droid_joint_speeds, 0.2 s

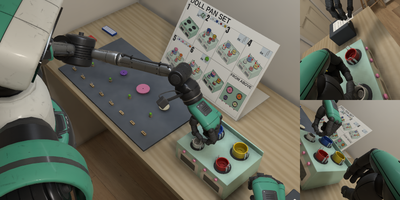R joints 23 22 -1 83 84 -74 -70, 538 -172 136, 21 46 -87, 36 79 50, 12, tips 15 33 124, 21 60 125, 4 61 125, -12 61 122, -28 63 109. L joints 47 36 -55 96 67 -56 -19, 497 42 113, 1 -7 -100, -47 88 -7, 0, tips 18 -38 106, 19 -51 108, 7 -44 71, -10 -40 63, -21 -40 57. Torso joints 292. Base. Camera 99 -584 1029, 24 66 -71, 94 -34 0

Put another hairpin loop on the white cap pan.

[0.00, 0.00, 0.00, -0.01, 0.00, 0.00, 0.00, 0.87, 0.000, 0.000, 0.000, 0.000, 0.000, 0.000, 0.000, 0.000, 0.000, 0.000, 0.000, 0.000, 0.000, 0.000, 0.000, 0.00, -0.01, 0.00, -0.03, 0.00, 0.01, -0.02, 1.00, 0.000, 0.000, 0.000, 0.000, 0.000, 0.000, 0.000, 0.000, 0.000, 0.000, 0.000, 0.000, 0.000, 0.000, 0.000, 0.000, 0.000, 0.000, 0.00]
